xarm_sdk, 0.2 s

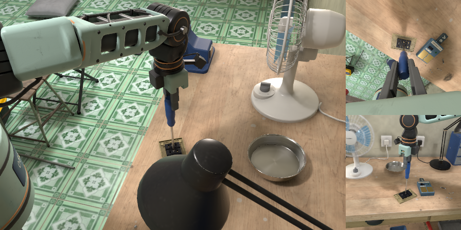R 557 -203 183, 0 0 -100, 5 -100 0, 19. Camera 269 -782 775, 32 65 -69, 87 -49 -5
arm.set_servo_cartesian([557.5, -202.5, 182.5, -180.0, 0.1, 3.1])
arm.set_gripper_position(199)

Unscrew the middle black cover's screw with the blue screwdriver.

arm.set_servo_cartesian([557.7, -204.6, 173.1, -180.0, 0.2, -1.4])
arm.set_gripper_position(0)
